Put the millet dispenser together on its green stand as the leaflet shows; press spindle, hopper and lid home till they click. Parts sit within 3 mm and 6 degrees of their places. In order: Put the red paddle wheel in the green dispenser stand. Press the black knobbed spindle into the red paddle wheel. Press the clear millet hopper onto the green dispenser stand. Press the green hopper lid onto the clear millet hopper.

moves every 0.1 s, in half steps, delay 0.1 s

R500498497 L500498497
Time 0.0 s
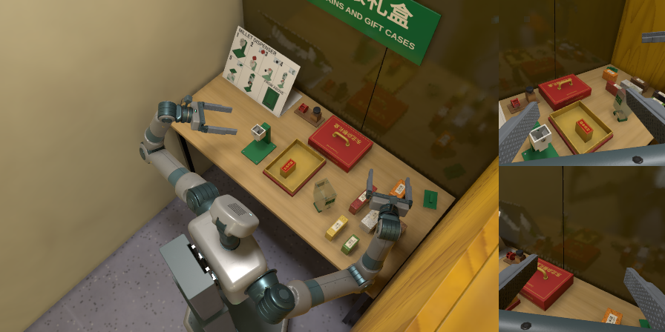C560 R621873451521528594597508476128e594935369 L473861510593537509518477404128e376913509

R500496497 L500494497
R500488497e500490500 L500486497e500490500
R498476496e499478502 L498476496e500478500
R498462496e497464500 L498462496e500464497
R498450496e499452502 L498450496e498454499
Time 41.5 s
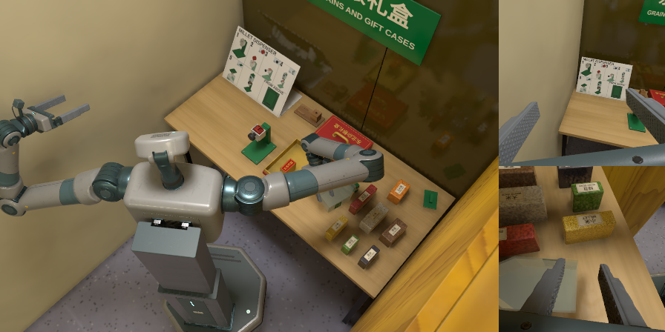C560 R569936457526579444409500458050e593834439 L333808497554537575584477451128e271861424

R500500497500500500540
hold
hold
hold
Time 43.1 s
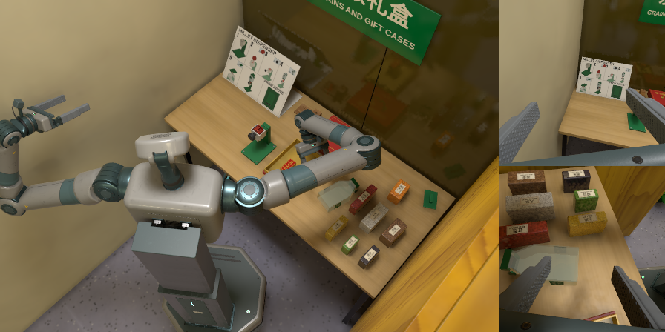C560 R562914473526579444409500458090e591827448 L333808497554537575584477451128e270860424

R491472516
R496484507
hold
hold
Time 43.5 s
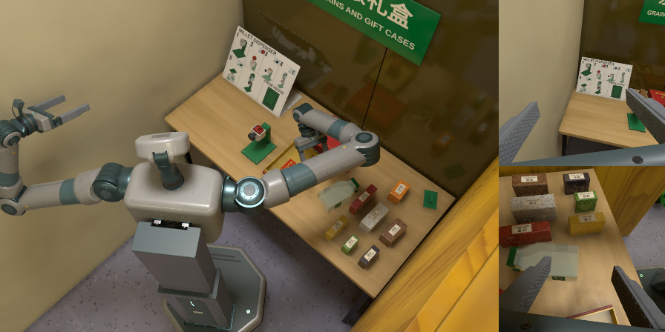C560 R560909476526579444409500458090e590824450 L333808497554537575584477451128e270860424

hold
R505508494500492500504
R509520489500480500510
R516534482500462500500
R520542480500446500507
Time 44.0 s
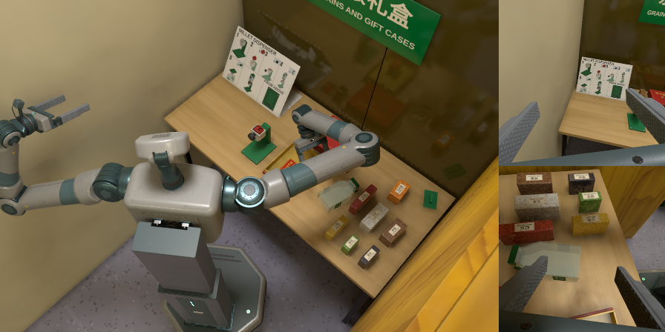C560 R561911475530579446412500452100e590825450 L333808497554537575584477451128e270861424

R524546478500434500500
R525550480500428500507e502514494
R525552480500424500500
R524552481500424500507
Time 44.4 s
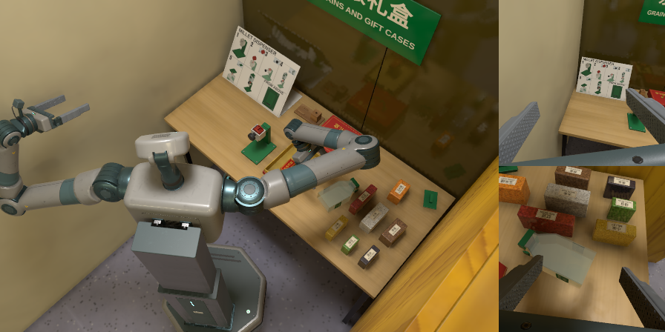C560 R565920472548578461437500422114e590828449 L333808497554537575584477451128e270860424

R521552481500424500500
R520552483500424500500
R517552483502424501500e519544435
R516552485502426501500e523554412
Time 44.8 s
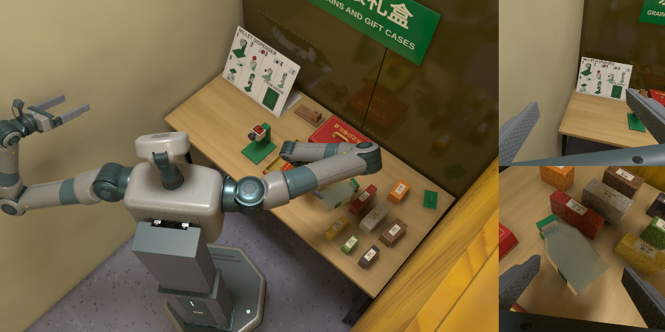C560 R569929469561578486478500402121e592832445 L333808497554537575584477451128e270861424

R514550483502426501500e525550395
R516550485500428500500e522536395
R515546486501432498500e519524395
R512542486501438498500e514514401
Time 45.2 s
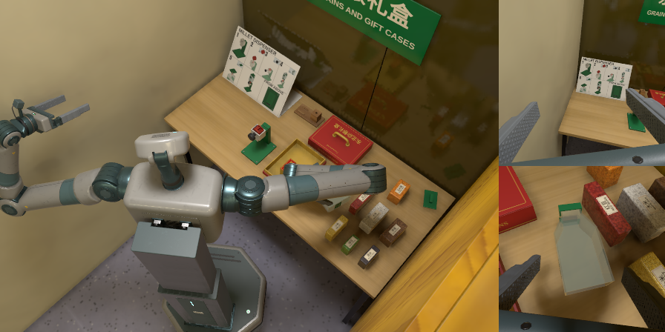C560 R571938467561579513522499402121e595840429 L333808497554537575584477450128e270861424

R510536485503450500500
R509532487502464501500
R506522490502480501500
hold
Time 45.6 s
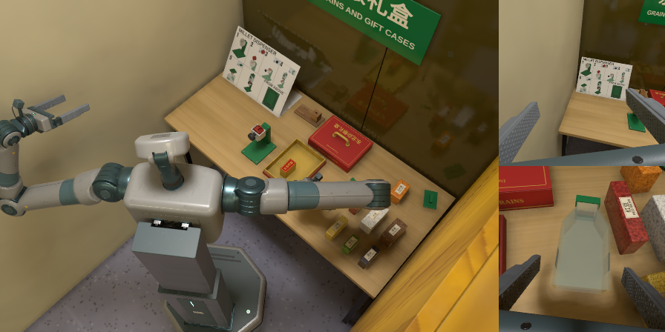C560 R573945464555578530548500412121e597841415 L333808497554537575584477451128e270860424

R500502497500498500500
hold
hold
R512516505
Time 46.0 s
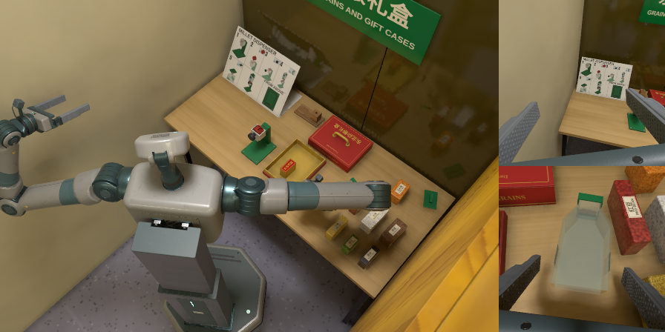C560 R573945464554578531550499413121e597841414 L333808497554537575584477451128e270860424

R525534511
R537552518
R538554520
R533548517e495520509
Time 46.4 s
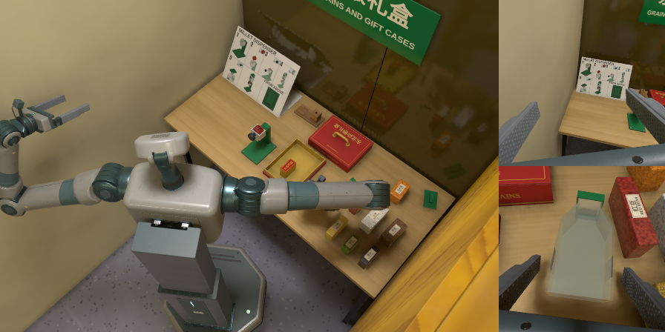C560 R577952466554578531550499413121e597842415 L333808497554537575584477451128e270860424

R525536511
R516520506
hold
hold
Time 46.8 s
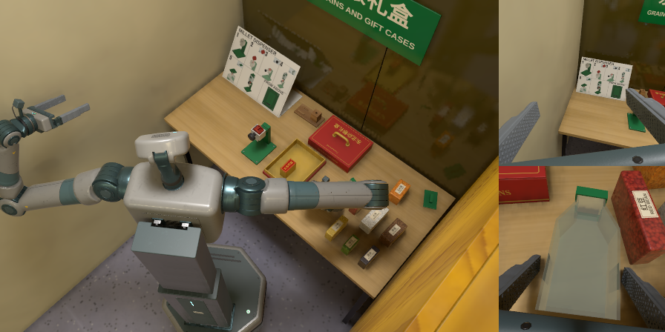C560 R582958469554578531550499413121e596845417 L333808497554537575584477451128e270860424

R498498499501500498480
hold
hold
hold
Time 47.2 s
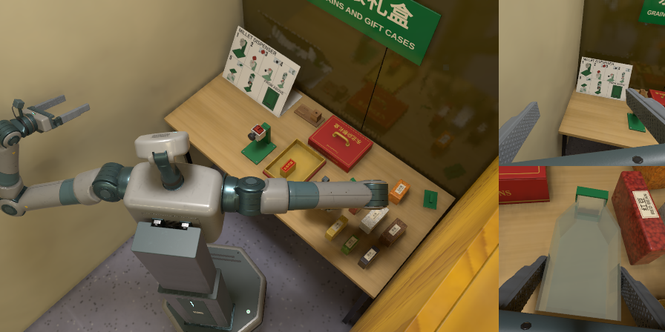C560 R581958469555578531550500413101e596845417 L333808497554537575584477451128e270860424

hold
R501500498500500500481
hold
hold
hold
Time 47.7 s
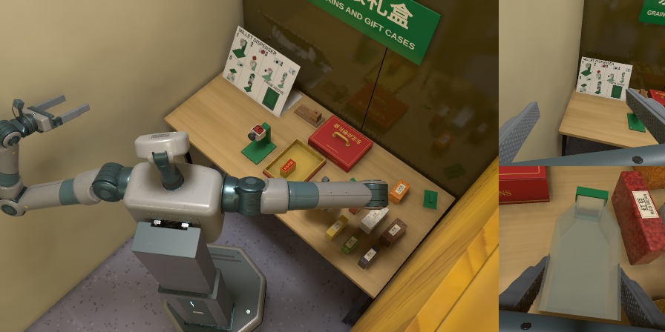C560 R582958469555578531550500413089e596845417 L333808497554537575584477451128e270860424

hold
R501500498500500500490
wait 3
R498480499
R498458499500500503500
R496426502501504508500
R490406502503510515500
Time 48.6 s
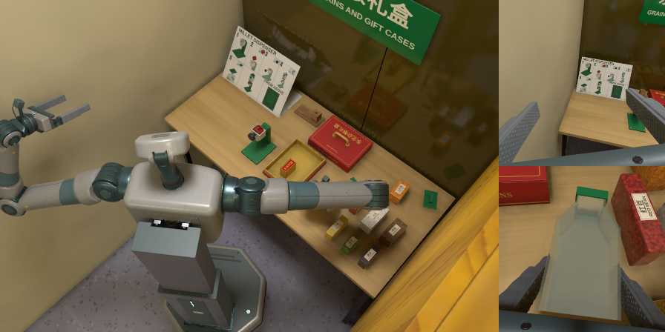C560 R581955469554578531550500413089e597844415 L333808497554537575584477451128e270860424

R479394509504518530500
R469392515506526542500
R463396521506530548500
R461402524508530549500
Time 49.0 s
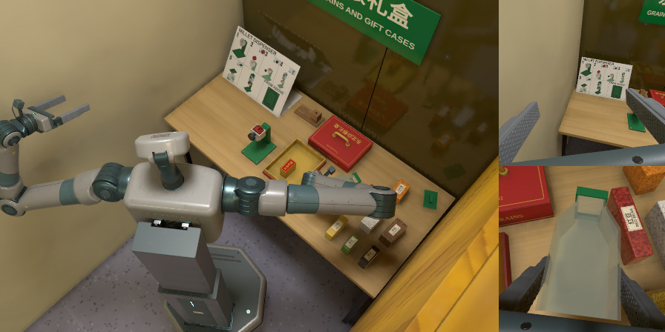C560 R579939470545585527541508409089e598833402 L333808497554537575584477451128e270860424

R458404524508530549500
R458404524507530551500
R455400525508530552500e493486447
R452398528507532553500e492494454
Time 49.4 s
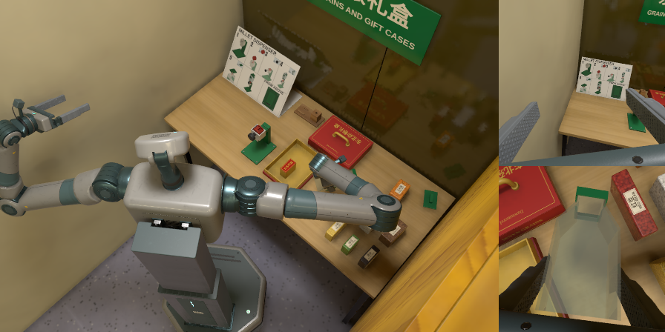C560 R572922475523594525519521404089e597827390 L333808497554537575584477451128e270860424

R446394532507534556500
R439390540507534559500
R429390549508536562500
R422394557509538563500
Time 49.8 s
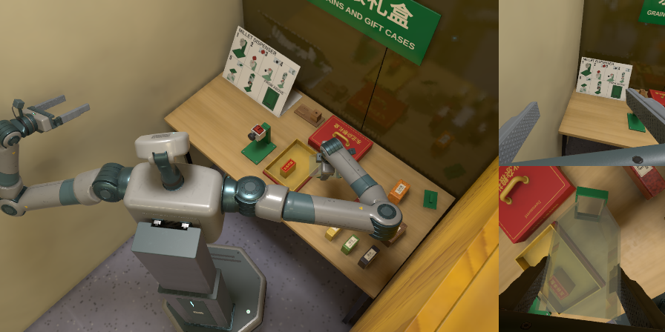C560 R563904480496596527492527404089e596826384 L333808497554537575584477451128e270860424

R411404566508538565500
R405416574509538566500
R398432581508538565500
R394448586508538565500
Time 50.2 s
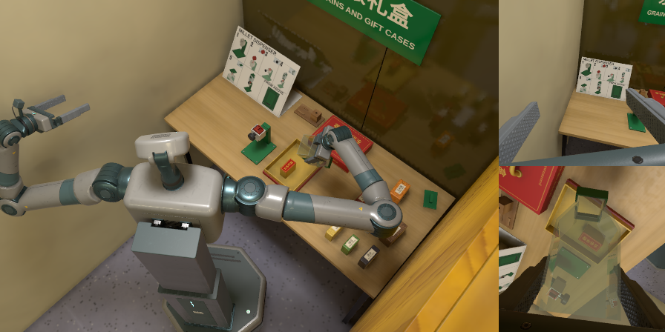C560 R549888492468588536461522411089e596826387 L333808497554537575584477451128e270860424

R392466589508536562500
R391480591509534557500
R393490590508526543500
R394494586505518528500
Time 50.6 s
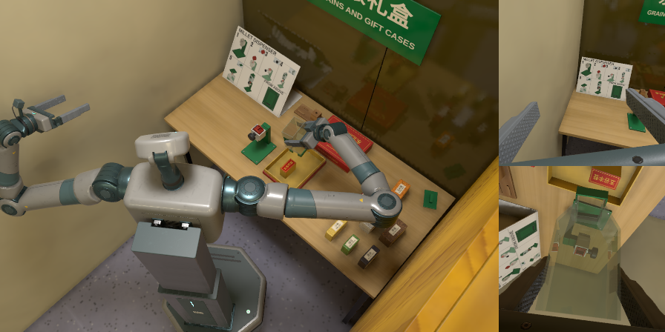C560 R531881508448570549437507423089e598826396 L333808497554537575584477451128e270860424

R394498586e500510629
R394498586e492508641
R397498586e484504644
R401500581500500500500e474502644
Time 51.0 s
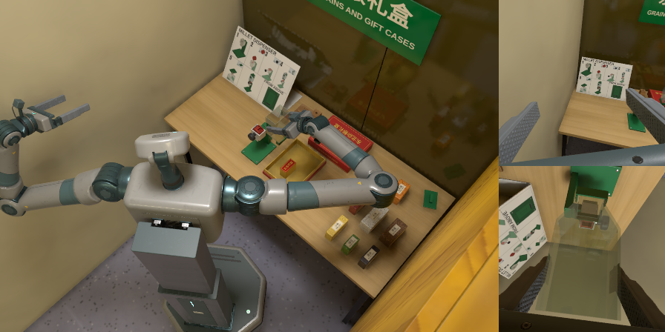C560 R513880523444562554431500428089e598828416 L333808497554537575584477451128e271860424

R413502570
R429508555
R452514538
R472520521
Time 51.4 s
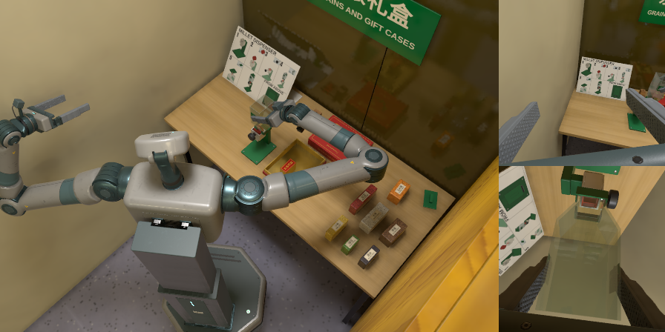C560 R498881537444563554431500428089e594829439 L333808497554537575584477451128e270860424

R488516508
hold
hold
hold
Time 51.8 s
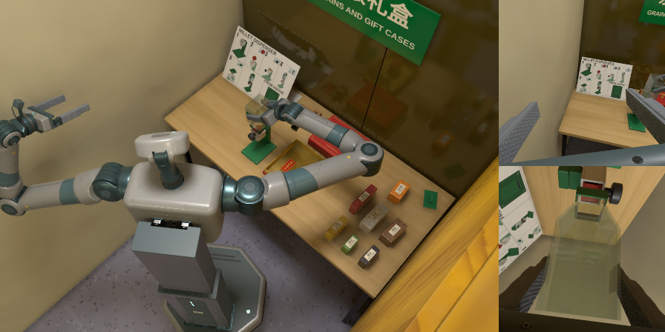C560 R494884540444562554431500428089e592831444 L333808497554537575584477451128e270861424

hold
R501500498
R501504498502500501500
R501508498
R500510497
R500510497
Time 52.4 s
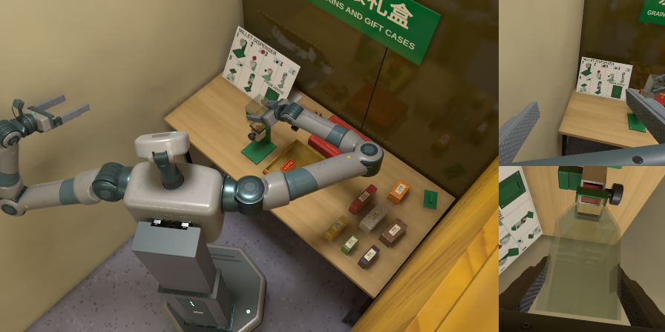C560 R494885540443562555431500428089e592831444 L333808497554537575584477451128e270861424

R500510497
R500510497
R500510497
R501510496
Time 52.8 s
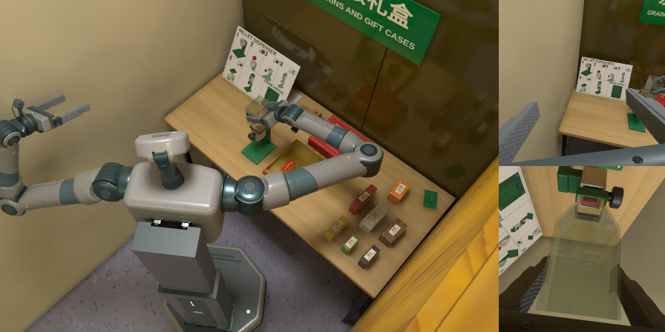C560 R494887540443562555431500428089e592832444 L333808497554537575584477451128e270861424

R503510497
R503510497
R501510498
R500510497
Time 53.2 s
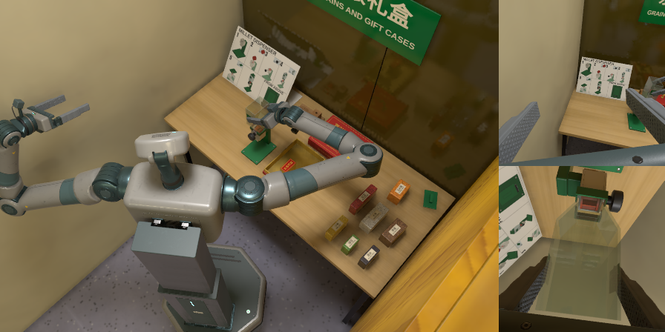C560 R494889540443562555431500428089e592833444 L333808497554537575584477451128e270861424

R500510497
R500506497
hold
hold
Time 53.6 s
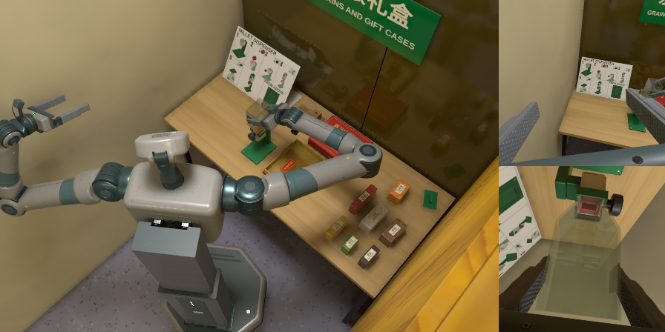C560 R494891540443562555431500428089e592834444 L333808497554537575584477451128e270861424

hold
R500506497
R498512499
R498518499
R500518500
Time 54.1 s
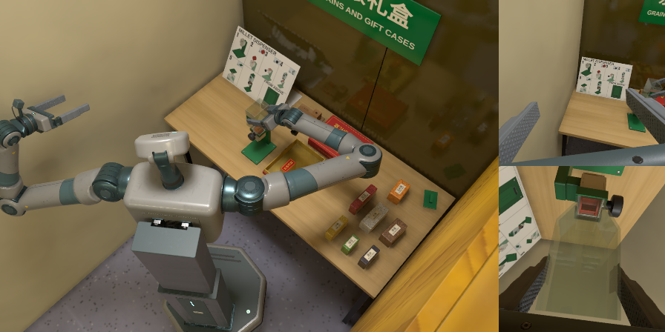C560 R494892540443562555431500428089e592834444 L333808497554537575584477451128e270860424

R500524500
R499528502
R499532502
R499536502
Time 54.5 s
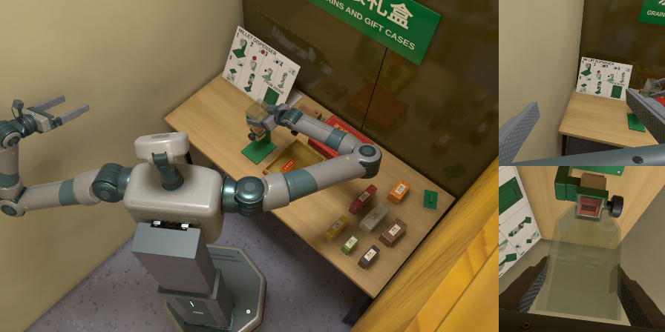C560 R494892540443561555431500428089e591835445 L333808496554537575584477450128e270860424

hold
R499536502
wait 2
R499522502
R500510500
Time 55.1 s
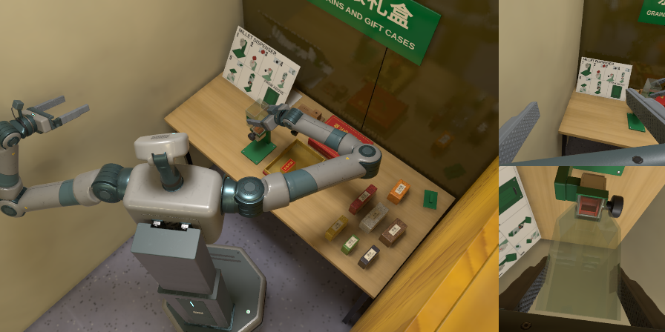C560 R494892540443561555431500428089e591835445 L333808496554537575584477450128e271861424

R501500498
R501494498
hold
R500492497
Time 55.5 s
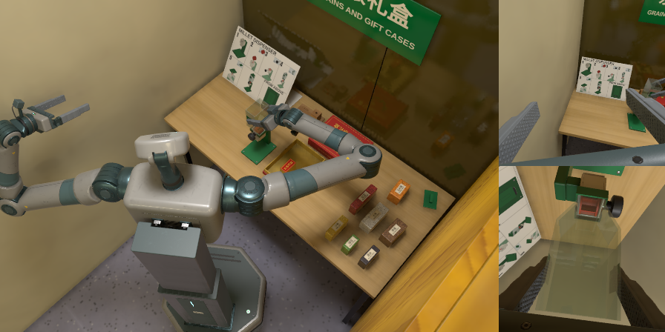C560 R494892540443561555431500428089e592835444 L333808497554537575584477451128e270860424

hold
hold
R500498497
hold
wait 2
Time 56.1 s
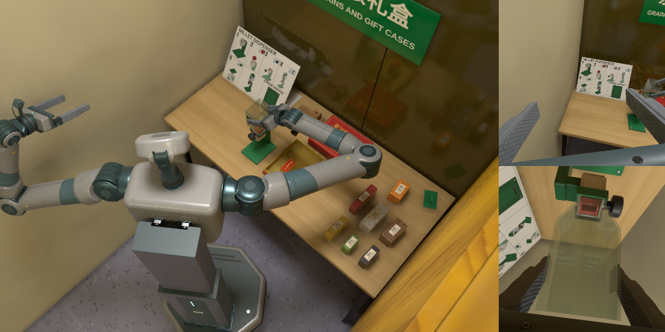C560 R494892540443561555431500428089e592835444 L333808497554537575584477451128e270860424

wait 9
R500498497500500500527
hold
hold
hold
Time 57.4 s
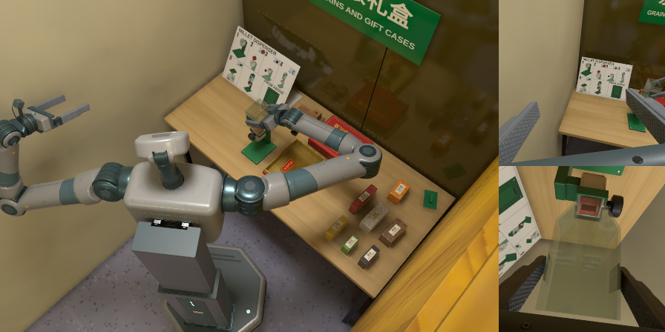C560 R494892540443561555431500428117e592835444 L333808497554537575584477451128e270860424

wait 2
R513492488
R526482475
R540476463
R545474454
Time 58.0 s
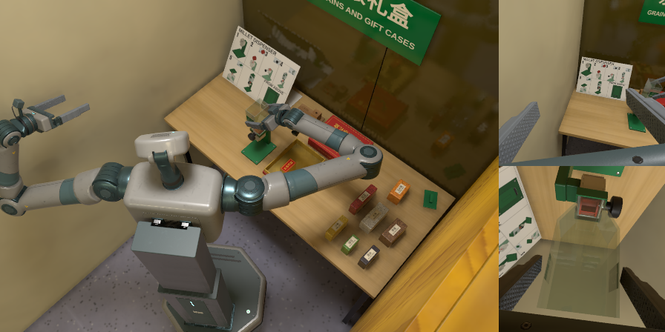C560 R495891539443562555431500428116e592834442 L333808497554537575584477451128e270861424

R551474449
R554472446
R557472446
R557472443
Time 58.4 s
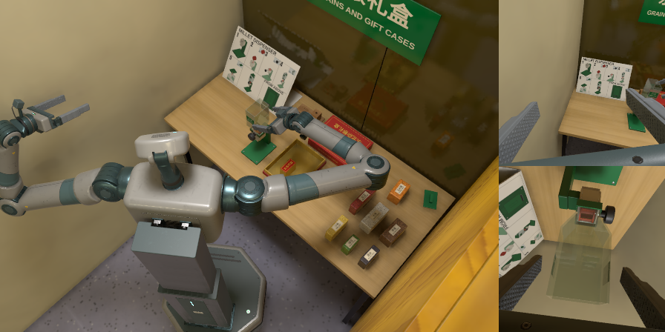C560 R504887531443561555431500428116e596831430 L333808497554537575584477450128e270861424

R558470442
R565472440500500500496
R582486444491506498500
R600504449481512494491
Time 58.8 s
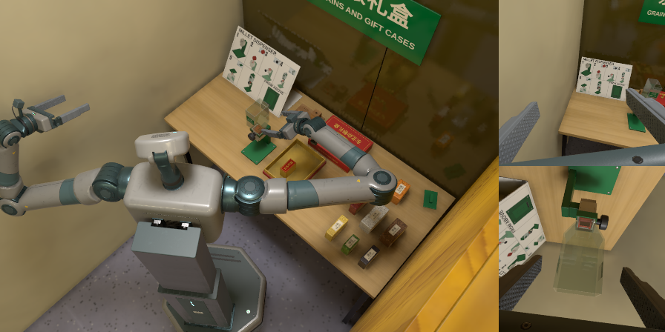C560 R514882521443561555430500428116e598829413 L333808497554537575584477451128e270860424

R616520457470520492500
R625530462464526493494
R631536465461536493500
R634540467464542493495
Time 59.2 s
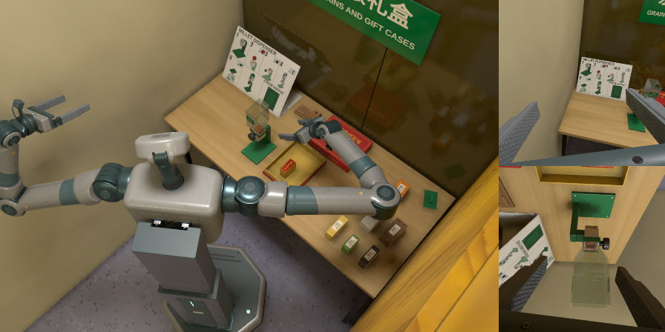C560 R532884513451571551424493436101e598827401 L333808497554537575584477451128e270860424

R635540469467550493500
R636540474472554492495
R636540477475560492500
R636542483481564492494e497504476 Le500500500
